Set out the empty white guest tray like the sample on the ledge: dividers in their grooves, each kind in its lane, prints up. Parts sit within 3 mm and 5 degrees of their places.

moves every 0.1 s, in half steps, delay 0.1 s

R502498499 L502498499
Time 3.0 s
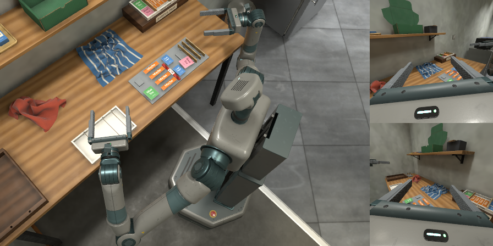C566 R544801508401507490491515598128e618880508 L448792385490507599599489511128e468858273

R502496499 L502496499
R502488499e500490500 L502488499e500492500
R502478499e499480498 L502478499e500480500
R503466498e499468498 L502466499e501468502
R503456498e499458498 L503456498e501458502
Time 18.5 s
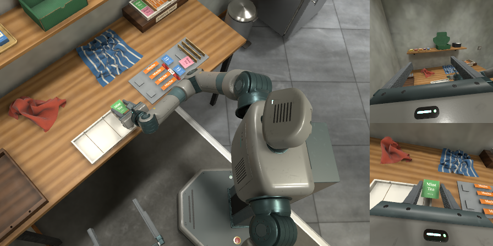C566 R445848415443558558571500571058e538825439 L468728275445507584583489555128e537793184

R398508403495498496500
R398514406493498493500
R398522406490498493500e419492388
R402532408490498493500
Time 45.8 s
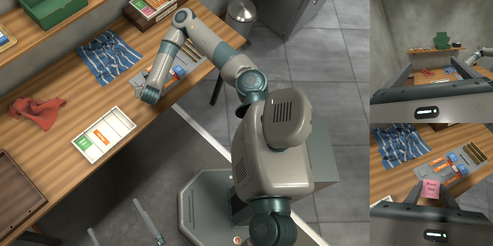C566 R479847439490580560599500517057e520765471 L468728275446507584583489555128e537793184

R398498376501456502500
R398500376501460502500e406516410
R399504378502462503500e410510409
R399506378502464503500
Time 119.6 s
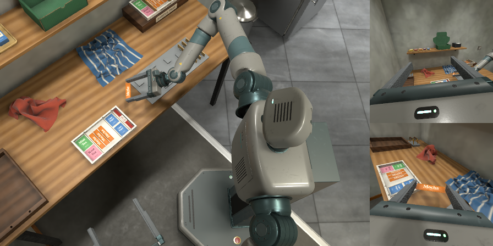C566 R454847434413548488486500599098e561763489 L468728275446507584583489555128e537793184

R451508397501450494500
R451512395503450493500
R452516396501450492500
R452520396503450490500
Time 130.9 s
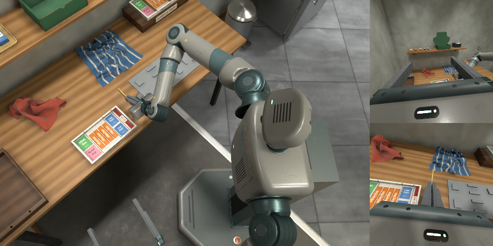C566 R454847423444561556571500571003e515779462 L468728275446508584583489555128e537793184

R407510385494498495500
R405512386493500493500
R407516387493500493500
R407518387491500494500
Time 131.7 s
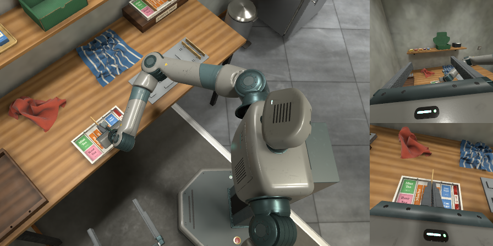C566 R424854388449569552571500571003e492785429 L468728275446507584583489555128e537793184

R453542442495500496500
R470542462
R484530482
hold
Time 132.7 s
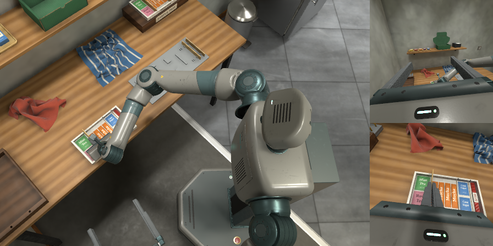C566 R417862380450571550570500571003e489789418 L468728275446507584583489555128e538793184

hold
hold
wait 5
R503502500499498498500
R504506499
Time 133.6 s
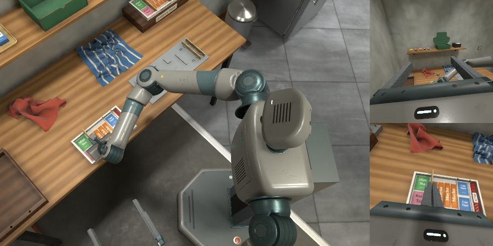C566 R417862380450571550570500571003e489789419 L468728275446507584583489555128e538793184

R504512499
R503514500498498501500
R501512502
R501508504
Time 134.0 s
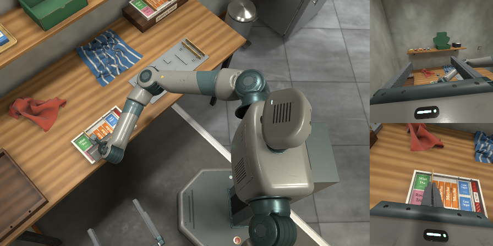C566 R417864380450571549570500572003e490790419 L468728275446507584583489555128e538793184

R501508504501500502500
R502512503504500505500
R503516500506500505500
R503520500507500507500
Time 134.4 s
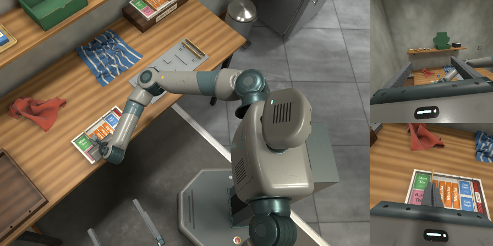C566 R417865380448570550570501572003e490791418 L468728275446507584583489555128e538793184

R504520499
hold
R503506500
hold
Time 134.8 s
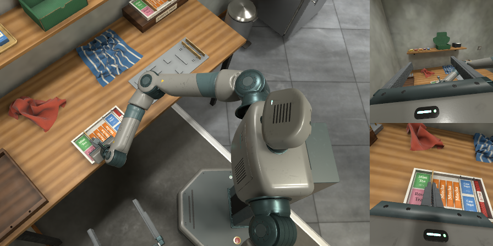C566 R417868380446566552570500572003e490793416 L468728275446507584583489555128e538793184

hold
hold
R504504502496500498511
hold
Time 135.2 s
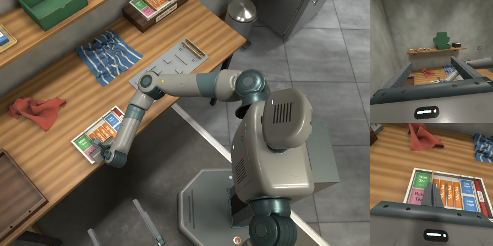C566 R417868380446566552570500572007e490793415 L468728275446507584583489555128e537793184

R501496502
R501476502
R505456504500500500500
R517438517e492466530
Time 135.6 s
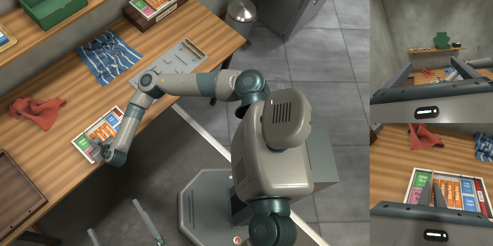C566 R417866380447567551570500572014e490792417 L468728275446507584583489555128e538793184

R532430534
R556434561501500502500
R580444583
R597456600
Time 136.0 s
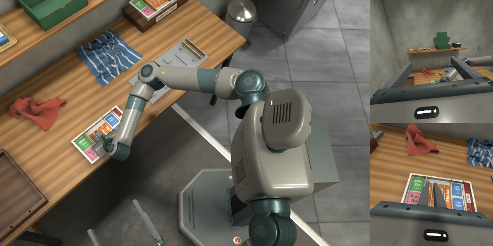C566 R424856387446567551570501572014e492787428 L468728274446507584583489555128e537793184

R604464607503502500504
R608472612504502502500
R608476612
R610480611
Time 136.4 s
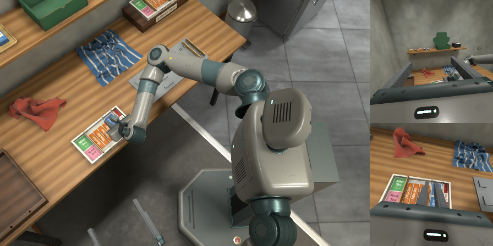C566 R438851402446566552570501572018e499784442 L468728275446507584583489555128e538793184

R610484611503502500500
R610486611503502500500
R610488611
R608490609501502502500e598462592
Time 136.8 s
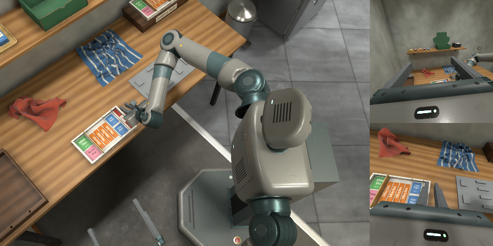C566 R455849419446565553570500572018e512780460 L468728275446507584583489555128e537793184

R608492609502500503500e603456588
R608492609
R611494610
R610494611503502500500
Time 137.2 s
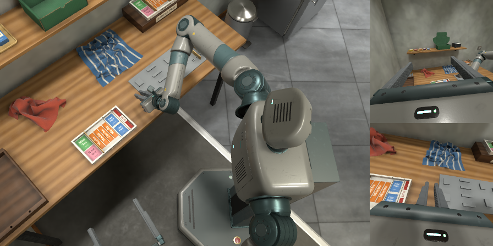C566 R474848439444564553570501572018e534772478 L468728275446507584583489555128e537794184

R610496611503502500500
R608498609504502502500
R610498608
R610500608
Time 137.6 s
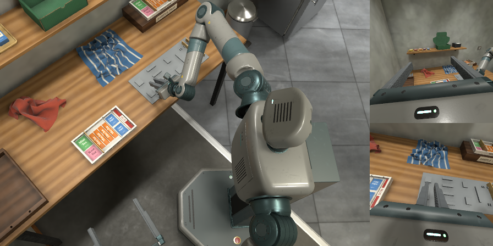C566 R489848454444563555570500571018e549765486 L468728275446507584583489555128e537794184

R610500608501500502500
R610502608
R608504609501500502500
R610506608503500500500
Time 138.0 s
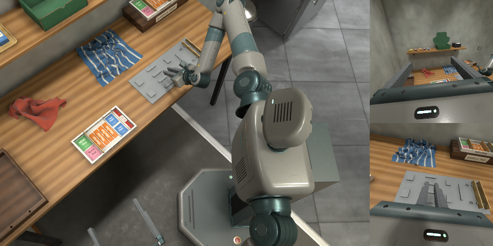C566 R506848471444562555570501571018e568752492 L468728275446507584583489555128e537794184

R608508609504500502500
R610510608e572432500
R608512609
R609516606501502502500
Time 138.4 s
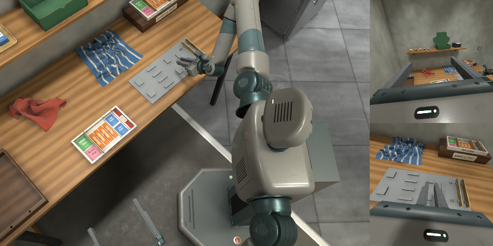C566 R524850491443560556570500571018e584738493 L468728275446507584583489555128e537794184

R608520605
R598524595
R584528582503500500500
R564532562
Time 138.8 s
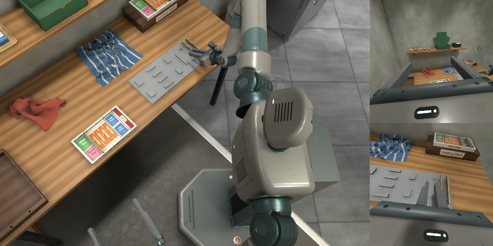C566 R538853505443560556571501571018e588733492 L468728275446507584583489555128e537794184

R545532542
R526524523
R513512511500502500500
hold
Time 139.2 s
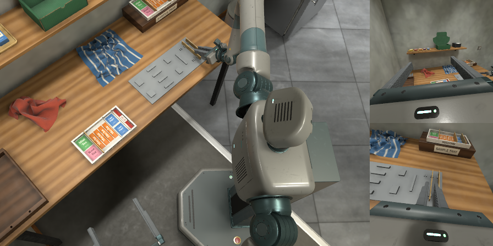C566 R545858512442559557570500571018e586736492 L468728275446508584583489555128e537794184

hold
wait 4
R502498496
R501498494
hold
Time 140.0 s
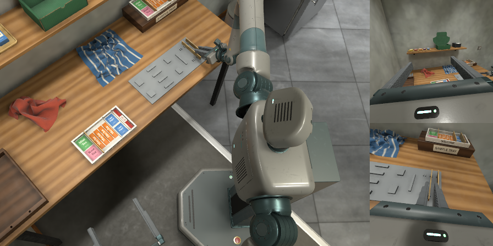C566 R545859512443559557571500571018e586736493 L468728275446508584583489555128e537794184

hold
hold
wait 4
R488506514
R471514528
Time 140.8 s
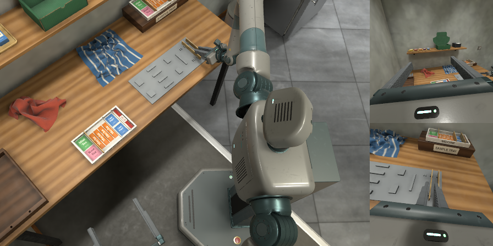C566 R545859512443559557571500571018e586736493 L468728275446507584583489555128e537794184

R461520538
R461524538
R471526531
R481528521
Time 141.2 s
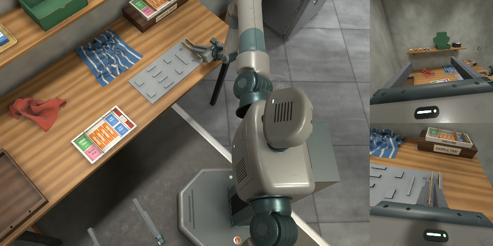C566 R539862518443559557571500571018e583739493 L468728275446508584583489555128e537794184

R488528514
R491526511
R495520506
hold
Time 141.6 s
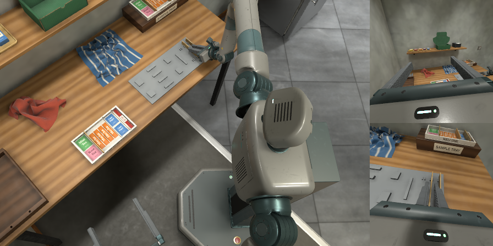C566 R537867520443559557571500571018e580744493 L468728275446507584583489555128e537793184

R500502500
hold
R502498499500500500482
hold
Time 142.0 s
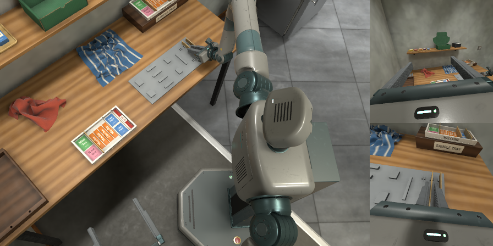C566 R536868521443559557571500571018e580744493 L468728275446508584583489555128e537793184

R502498499
hold
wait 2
R502478499
R499456496
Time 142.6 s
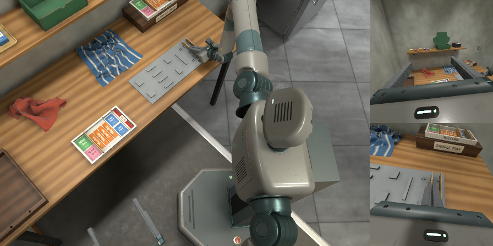C566 R536868521443559557571500571003e580744493 L468728275446508584583489555128e537794184

R488434484
R474424464499498498500
R452426436495498496500
R431434414493498493500
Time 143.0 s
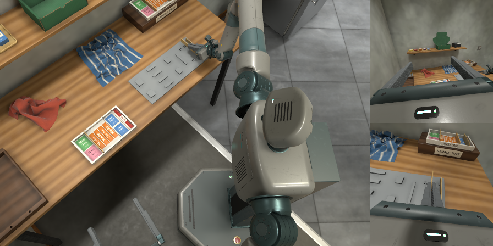C566 R534859518444560557571500570003e585737493 L468728275446507584583489555128e537794184

R415446399493498493500
R408458389491498491500
R407468385493498493500
R406474383493500493500
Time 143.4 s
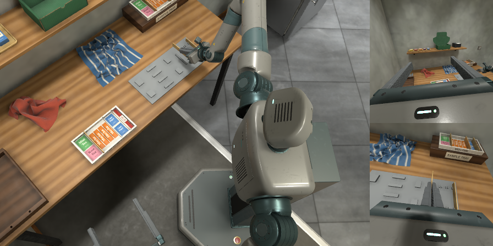C566 R519850500446565554571500571003e587733492 L468728275446507584583489555128e537794184

R407480382493500493500
R406482383493500493500
R406486383494498495500
R406488383494498495500
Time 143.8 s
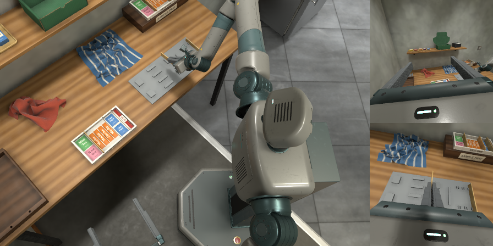C566 R506848484449569552571500571003e581738493 L468728275446508584583489555128e537793184

R406490380
R405492381
R406494380497500500500
R405496381
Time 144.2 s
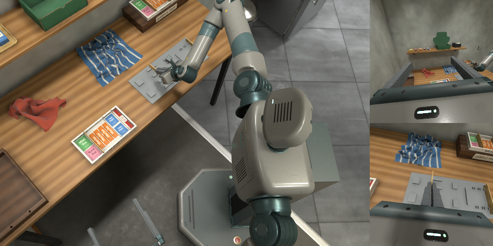C566 R489847463450571549570500571003e563755491 L468728275446508584583489555128e537793184

R405498381500500500500e369588452
R405500381e365582442
R406502380502498503500
R407504382
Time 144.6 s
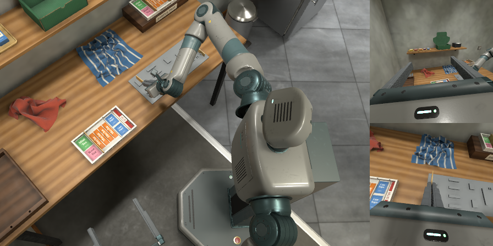C566 R473847445450571549570500571003e542768482 L468728275446508584583489555128e537793184

R407508382504500505500
R407510382506500505500
R407514382506500505500
R407516382505500506500
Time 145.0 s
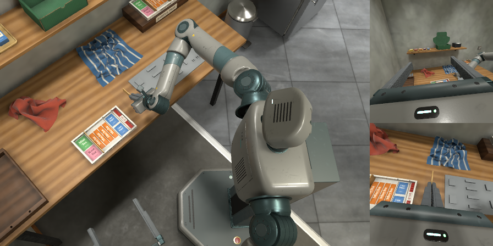C566 R458849426448569551570500571003e523780468 L468728275446508584583489555128e537793184

R409524383506500508500
R412530388506498508500
R422536399506498508500
R434540415505498506500e440538403
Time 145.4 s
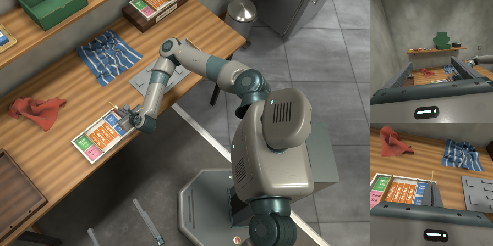C566 R445853411446565553570500571003e512788455 L468728275446508584583489555128e537793184

R453544438
R469540461
R486530481
hold
